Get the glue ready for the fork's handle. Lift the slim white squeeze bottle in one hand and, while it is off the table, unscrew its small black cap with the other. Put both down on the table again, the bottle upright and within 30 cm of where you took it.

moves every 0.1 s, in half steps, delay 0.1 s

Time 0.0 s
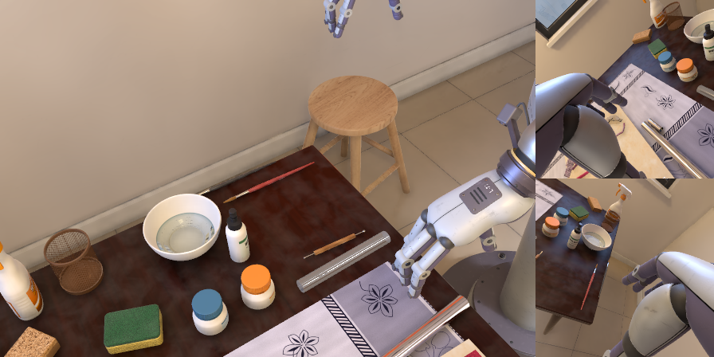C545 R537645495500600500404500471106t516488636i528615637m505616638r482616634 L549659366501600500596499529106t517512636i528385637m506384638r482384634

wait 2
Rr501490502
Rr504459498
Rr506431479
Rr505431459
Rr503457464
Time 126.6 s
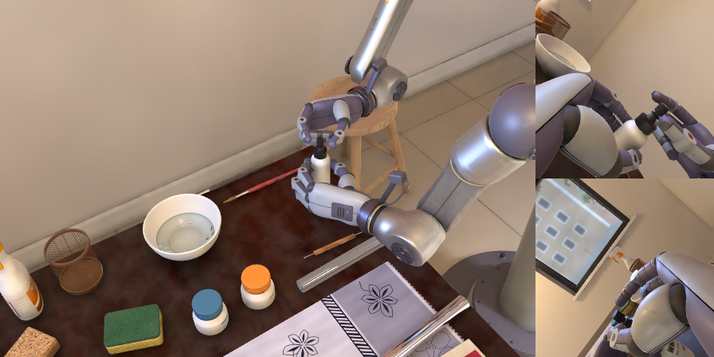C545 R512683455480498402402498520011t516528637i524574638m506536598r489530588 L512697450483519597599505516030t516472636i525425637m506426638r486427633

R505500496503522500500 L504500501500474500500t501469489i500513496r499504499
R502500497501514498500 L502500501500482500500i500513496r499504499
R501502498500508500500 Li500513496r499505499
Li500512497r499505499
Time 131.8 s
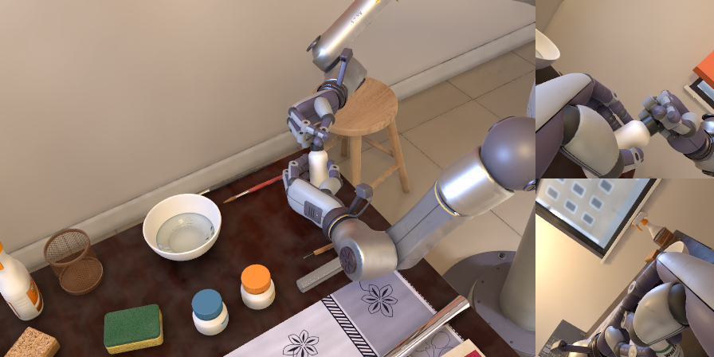C545 R511682455523497403403500477000t512554630i522540629m505533580r489528571 L510697451526520595596503473030t521471636i525422638m506426637r486429633

R495504504501490498500t505516493i499487491 L504500498500512500500i500518495r499502500
Rt500500499i500500499m500500501 Lt494473490i500519495r499502500
R496502505t500499500i500500499m500501500 Lt493473490i500520495r499502500
Rt501498500i500504500m500500502r500500502 Li500519495r499502500
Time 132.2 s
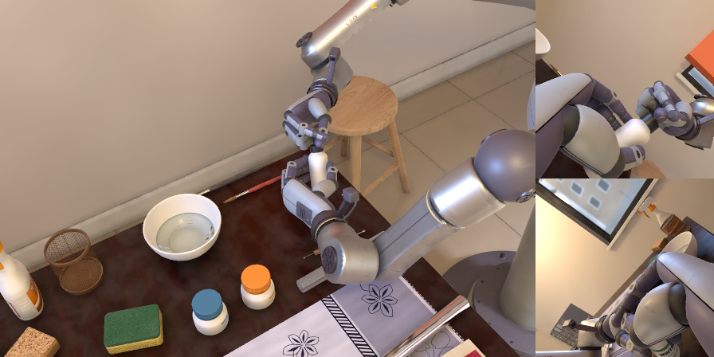C545 R511683455531498405405501469000t511551631i522542630m505533579r489528571 L511698451533520592594501466030t522470636i525422638m506426637r486430633

Rt503488504i501518505m500501508r500501509 Lt493472490i500519495r499503499
Rt504481505i502526507m500501513r500501510 Lt492472490i500519495r499503499
Rt503480506i502527508m500501510r500502510 Li500519495r499503499
Rt503482505i502524507m500503515r500502509 Li500518495r499503499
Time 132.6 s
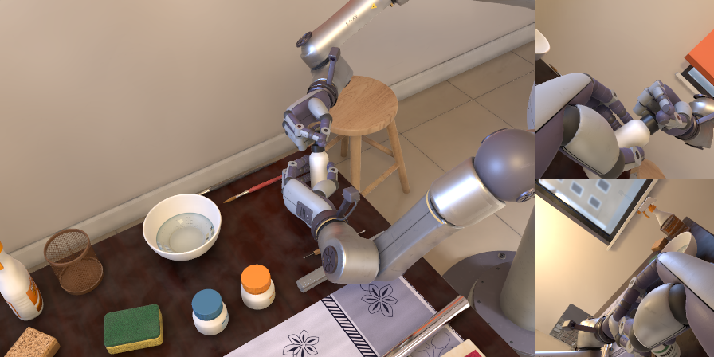C545 R511683455531498405405501469000t513540634i523558634m506533585r489528579 L511698451533520592594502466030t519471636i525423638m505426637r486429633

Rt502493501i501510502r500502507 Li501515496r500504499
Rt502496501m500502508 L500500500i501513496r500505499
Rt502497500i500502500m500501504 L500500500502500501500i501513497r500506498
Rt502499500r500500501 Lt500470490i501513497r500506498
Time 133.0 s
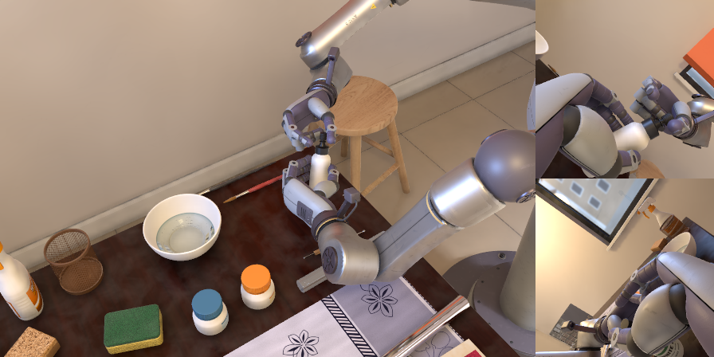C545 R511683456531498405405501469011t516527637i524573638m506536597r489531587 L511698451534520592594503465030t514473636i525425637m506426637r486427634

Rt501501500 Lt501470489i501512497r500507498
Li501512497r500506498
Li501512497r500506498
Li501512497r500506498
Li501512497r500506498
R500500503499506502500 Lt502469490i501512497r500506498
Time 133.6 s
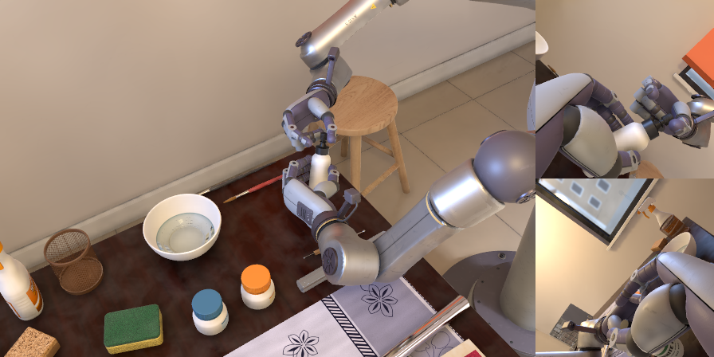C545 R511683456531498405405501469011t517528637i525574638m505536598r489530588 L511698451534520592594503465030t514473636i525425638m506426637r486427634

R501502508497516500500 Li501512497r499506498
R503502512494524501500 Li501512497r499506498
R508504513492532501500 Li501512496r499505498
R511506515492536501500 Li501512496r499505499
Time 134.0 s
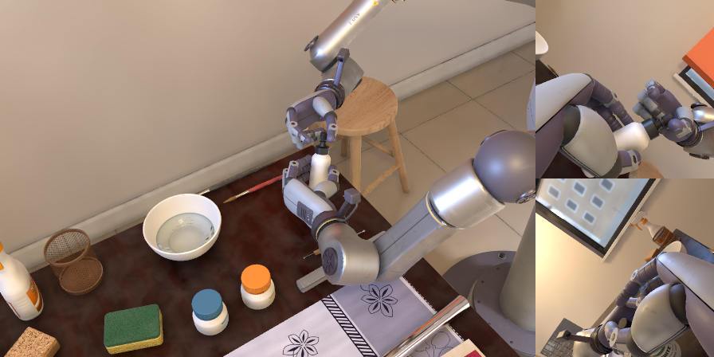C545 R511683457517495402402499483011t517528637i525574638m506536598r489530588 L511698451534520592594503465030t515473636i525425638m505426637r486427633

R511508515492536501500 Li501512496r499505499
R512506514490536500500 Li501512497r499505499
R515508511490536500500 Lt502469489i501512497r499506498
R512506507492534501500 Li501512497r499506498
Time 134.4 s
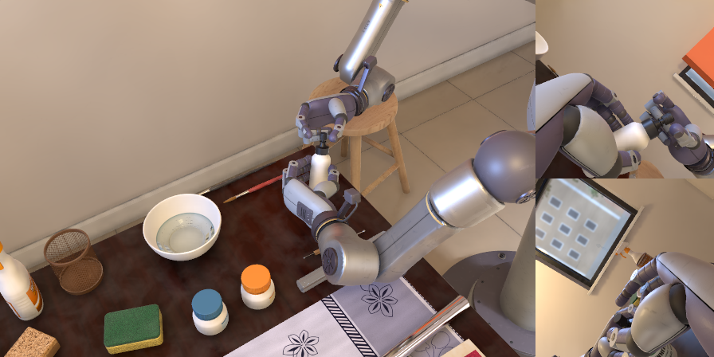C545 R512684460489488401401499511011t517528637i525574638m506536598r489530588 L511698451534520592594503465030t515473636i525425637m506426637r486427634

R510504503494530501500 Lt503469489i501512497r499506498
R507502500494524501500 Li501512497r499505498
R503502500494518501500 Li501513497r499505499
R501502498497510500500 Li501513497r499505499
